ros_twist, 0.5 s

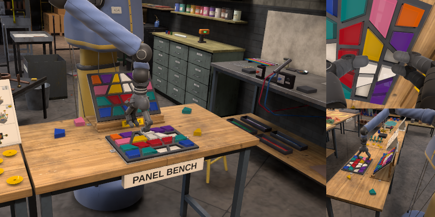R 799 -372 66, -1 0 -100, -100 3 1, 46, tips 0 -35 159, 15 34 160, -15 34 160. Base. Camera 1918 -1290 693, -68 65 -34, 68 74 6

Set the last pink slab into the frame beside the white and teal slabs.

twist: {linear: {x: -0.198, y: -0.193, z: 0.003}, angular: {x: -0.01, y: 0.01, z: 0.84}}
gripper: {position: 0.047}
thumb: {thumb_x: 0.000, thumb_y: 0.000, thumb_z: 0.000}
index: {index_x: 0.000, index_y: 0.000, index_z: 0.000}
middle: {middle_x: 0.000, middle_y: 0.000, middle_z: 0.000}
cmd_vel: {linear: {x: 0.000, y: 0.000}, angular: {z: 0.002}}
